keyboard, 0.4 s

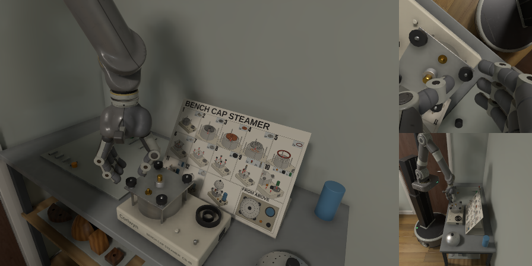R -150 369 505, 0 100 0, -100 0 -6, 35, tips 0 -30 175, 30 28 178, 0 28 178, -30 28 178. Base. Camera 1342, 3 45 89, 100 -7 0

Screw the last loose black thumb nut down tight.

> a1 f2 s1 q4
